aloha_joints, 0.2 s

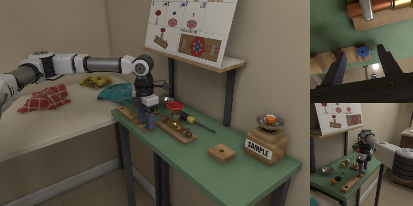R joints -44 90 90 105 90 89 133, 728 -73 27, 0 -1 -100, -24 -97 0, 55. Torso joints 624. Camera 161 -648 485, 66 62 -42, 67 -74 -4
[-0.774, 1.567, 1.578, 1.839, 1.576, 1.559, 2.321, 0.50, 0.624]

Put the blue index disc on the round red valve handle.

[-0.774, 1.562, 1.583, 1.840, 1.582, 1.554, 2.320, 0.34, 0.624]
